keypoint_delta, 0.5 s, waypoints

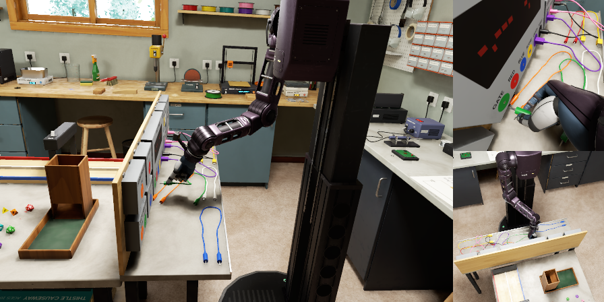R -164 534 1007, -52 71 -48, -10 50 86, 2, tips 17 28 104, 13 49 105, 5 37 55, -8 35 49, -18 34 45. Base. Camera 611, 2 38 93, 100 -6 0

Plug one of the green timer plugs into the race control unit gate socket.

R494502502493499506494494499t500506498i501494498m500500500r500500500l500500500 B500500500
